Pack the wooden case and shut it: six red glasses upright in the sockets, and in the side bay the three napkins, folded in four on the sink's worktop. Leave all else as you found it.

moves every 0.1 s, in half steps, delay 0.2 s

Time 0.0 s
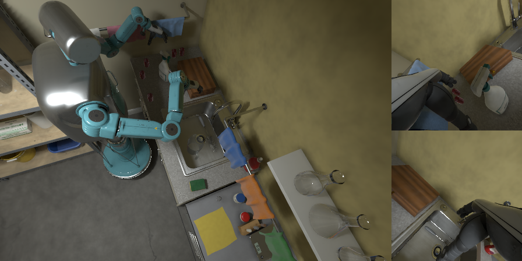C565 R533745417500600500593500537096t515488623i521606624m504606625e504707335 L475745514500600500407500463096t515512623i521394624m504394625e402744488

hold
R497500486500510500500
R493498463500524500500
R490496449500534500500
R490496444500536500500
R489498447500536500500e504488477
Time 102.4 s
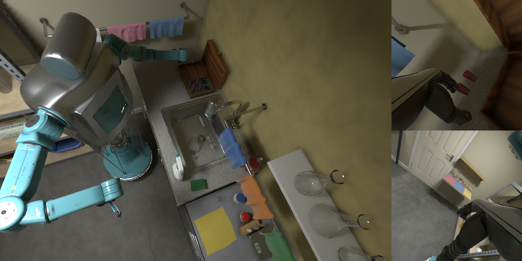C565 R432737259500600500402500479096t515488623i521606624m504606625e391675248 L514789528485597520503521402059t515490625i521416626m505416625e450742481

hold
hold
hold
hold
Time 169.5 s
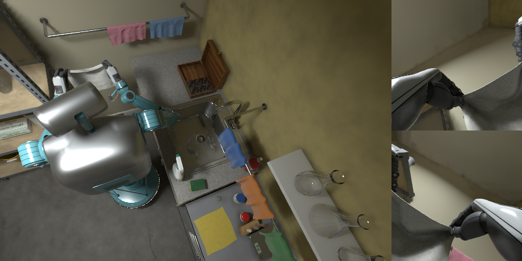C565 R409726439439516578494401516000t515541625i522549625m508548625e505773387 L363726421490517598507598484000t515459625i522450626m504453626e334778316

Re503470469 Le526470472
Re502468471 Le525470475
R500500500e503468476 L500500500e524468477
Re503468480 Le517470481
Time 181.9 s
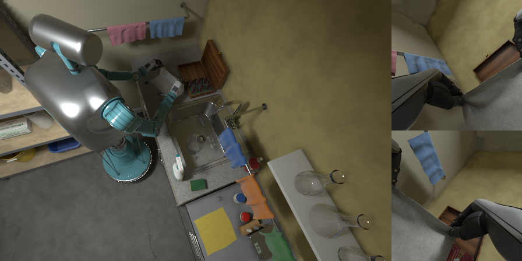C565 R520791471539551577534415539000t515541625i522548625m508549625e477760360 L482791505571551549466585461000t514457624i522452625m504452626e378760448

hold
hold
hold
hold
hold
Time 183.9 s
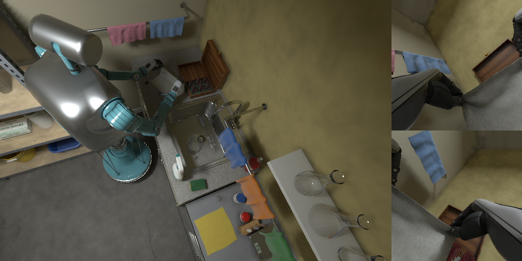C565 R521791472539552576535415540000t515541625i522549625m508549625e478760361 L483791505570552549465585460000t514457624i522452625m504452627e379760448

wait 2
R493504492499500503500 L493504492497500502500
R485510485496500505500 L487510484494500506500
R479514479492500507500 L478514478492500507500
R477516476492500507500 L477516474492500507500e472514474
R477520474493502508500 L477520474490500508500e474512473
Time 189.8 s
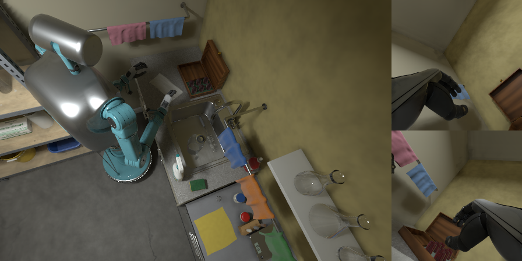C565 R505775431536549579532413539035t515522624i521572625m504572625e463761315 L456771477578521559486598484032t515476624i521430625m504429625e348764433

R516446480511496491500 L501438506525500479500
R515454482510498492500 L500446504520500482500
R513462486508498493500t500499500i500501500m500501500 L502456503516500484500m500499500
R510470490507498496500 L501466502512500489500
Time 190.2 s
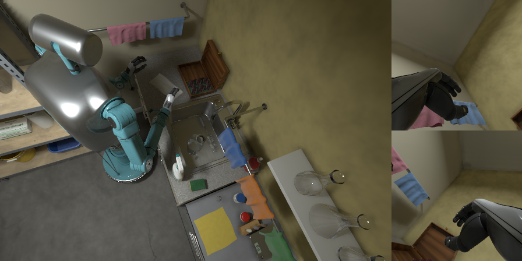C565 R510762426537539584524408532038t515520624i521574625m504573625e471756308 L456756478579497561502600503033t515477624i521429625m504429625e351763438

R510478492505500497500 L501476502510500492500
R504488495
hold
L500500500
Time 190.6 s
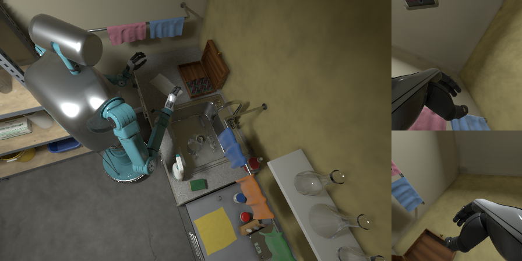C565 R512755424537534586521406528040t515520624i521574625m504574625e475754306 L457748479578484560511599513034t515477624i521429625m504428625e353763441

hold
hold
R501500502499498498500
R501502506496496497500
R504506511492496498500
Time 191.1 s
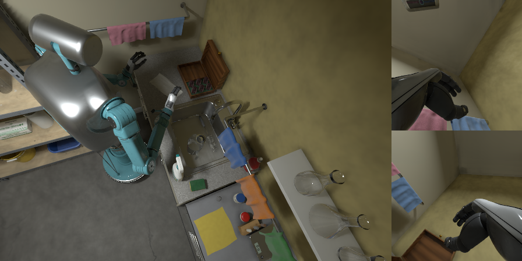C565 R512755424537533587521406527040t515520624i521574625m504574625e475754306 L457747479578483560511599513034t515477624i521429625m504428625e353763441

R507510517487494498500
R508514523482490496500
R510516526476488495500
R513518527472488495500
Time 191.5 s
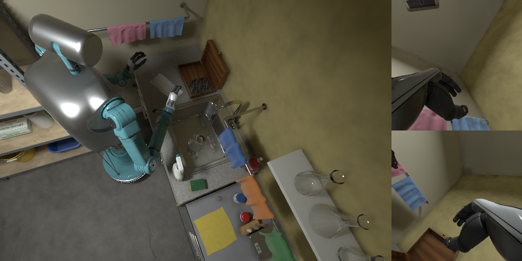C565 R513756427534539586517408535040t515519624i521574625m504574625e477754307 L456747479578483560511599513034t515477624i521429625m504428625e353763441

R516520525470486496500
R517524523468484495500
R519526517465484494500
R520526512461484496500
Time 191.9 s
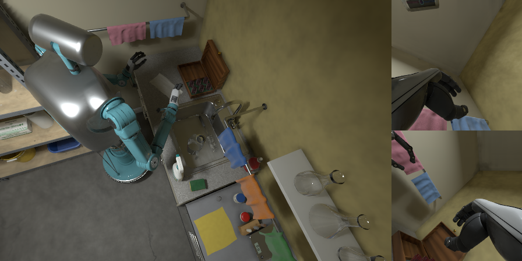C565 R516761432528555579510416554040t515519624i521574625m504574625e479756312 L456747479578483560511599513034t515477624i521429625m504428625e353763441

R521524504460484497500e519506535
R520524496458482498500e519506538
R520522487458482498500e517504539
R519518480459482500500e520502539
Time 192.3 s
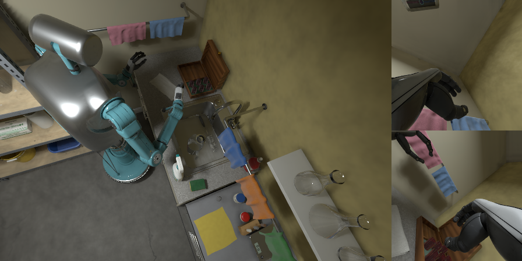C565 R520767433521574564499435576040t515519624i521575625m504574625e483757319 L457747479578483560511599513034t515477624i521429625m504428625e353763441

R517514472458482503500e520500539
R515508464459482504500e520498539
R512504459462484505500e520496537
R508502457464484506500e518496533
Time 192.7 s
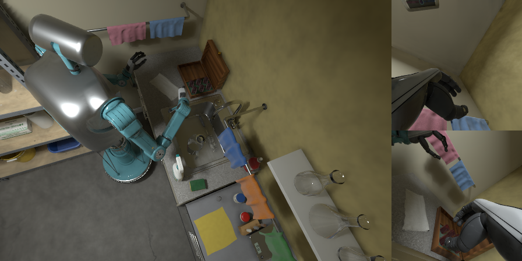C565 R523771428514590541488460591040t515519624i521575625m504574625e486758327 L457747479578483560511599513034t515477624i521429625m504428625e353763441

R505496456466484505500e518496533
R502492458469486506500e517494531
R501492461472488507500e516494528
R500492463476488506500e512494525
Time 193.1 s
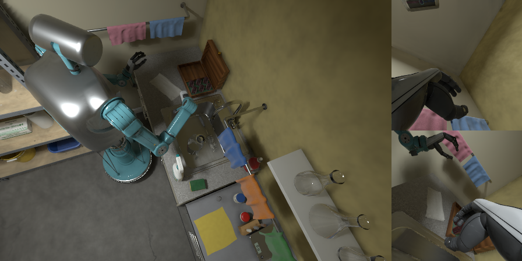C565 R525771418507598519478483596040t515519624i521575625m504574625e490757334 L457747479578483560511599513034t515477624i521429625m504428625e353763441

R499492466481490506500e509494520
R499492473487492505500e508496514
R499494482490494503500e506498510
R500496491493496504500
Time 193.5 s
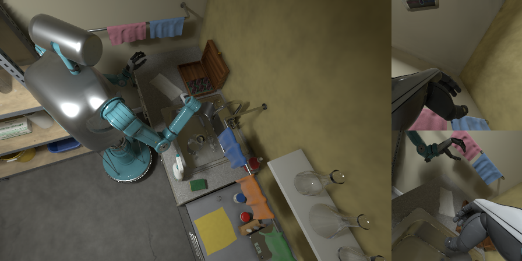C565 R524770410502600504471497596040t515519624i521575625m504574625e492756339 L456747479578483560511599513034t515477624i521429625m504428625e353763441

R500498496
hold
hold
hold
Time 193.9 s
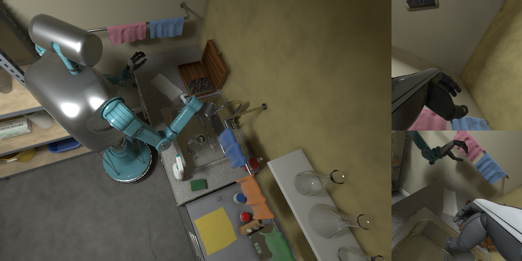C565 R524769407499600500469500595040t515519624i521575625m504574625e494755340 L457747479578483560511599513034t515477624i521429625m504428625e353763441

hold
Le503504485
Le505508472
R500500500
hold
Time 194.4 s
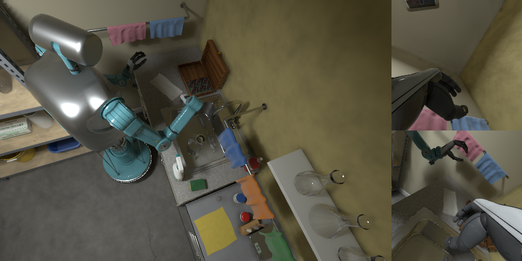C565 R524769407499600500469500595040t515519624i521575625m504574625e494755340 L457747479578483560511599513034t515477624i521429625m504428625e353763440

hold
hold
L516494507495498503500
L533486514490494508500
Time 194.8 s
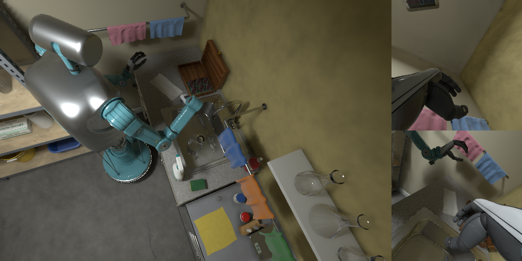C565 R524769408499600500469500595040t515519624i521575625m504574625e494755340 L457747479578483560511599513034t515477624i521429625m504428625e354764438

L556478522483492511500
L567476527479492516500
L566476525479492516500
L557478521482492512500
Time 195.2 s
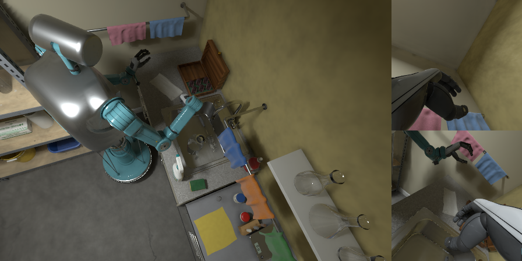C565 R524769407500600500469500595040t515519624i521575625m504574625e494755340 L465745482576494564505600505034t515477624i521429625m504428625e359765435

L544484517487494510500
L532490512490496508500
L516494507
L505498502497500502500
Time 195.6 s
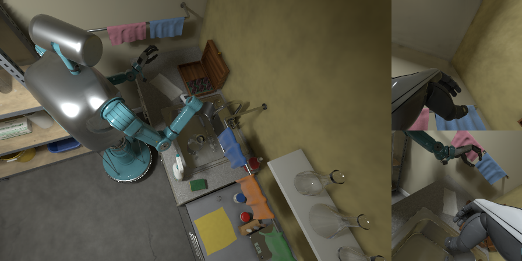C565 R524769407500600500469500595040t515519624i521575625m504574625e494755340 L476741487573507568496600493034t515477624i521429625m504428625e371766429

hold
L500500500500500500500
hold
R500508500e507502487 L500508500e500508500
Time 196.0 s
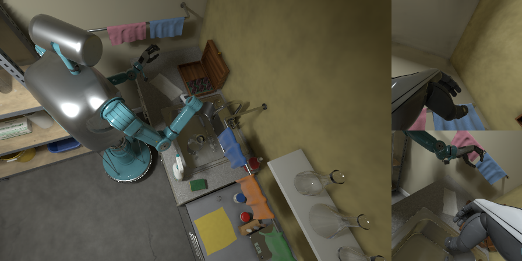C565 R524769407500600500469500595040t515519624i521575625m504574625e494755340 L477741487573510568494599491034t515477624i521429625m504428625e374766428

R500522500e518510474 L500522500e500522500
R500538500e521522468 L500538500e500538500
R500550500e521528468 L501548502e499544503
R500554500e518530470 L501554502e499544503
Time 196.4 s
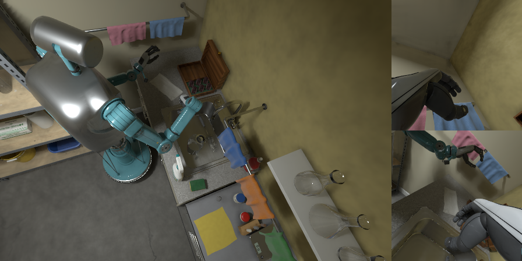C565 R524772407500600500469500595040t515519624i521575625m504574625e495756338 L477744487573510568495599491034t515477624i521429625m504428625e373767428

R500550500e514530476 L500552500e499544503
R500544500e513532482 L500546500e498544501
R500540500e515532485 L500540500e500544500
R500542500e515530485 L500540500e499544498
